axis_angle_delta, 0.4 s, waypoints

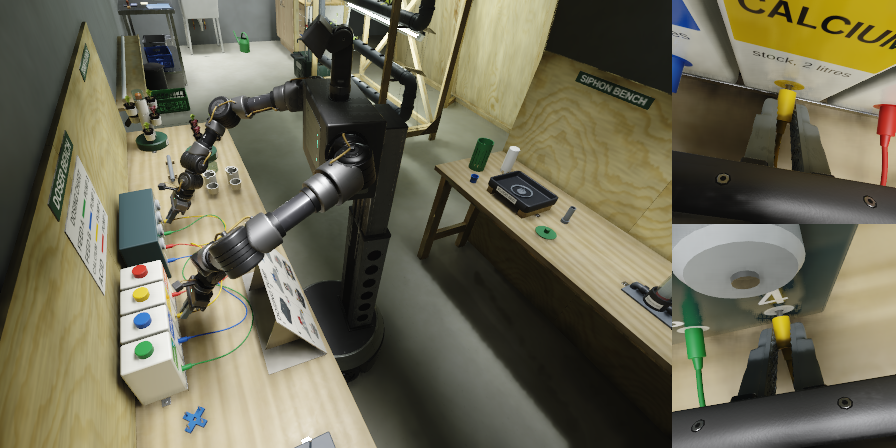R 695 -239 59, 58 9 -81, 16 -99 1, 13. L 609 259 58, 58 9 -81, 17 -99 0, 13. Base. Camera 355 1024 1071, -23 -72 -66, -97 25 6

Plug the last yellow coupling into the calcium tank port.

right position: 0.4 0.1 0.0; rotation: 0.49 -0.87 0.09 0.4; gripper: 0.0
left position: 1.3 0.2 0.1; rotation: 0.04 -1.00 -0.02 1.2; gripper: 0.7
base: 0.0 0.0 0.0
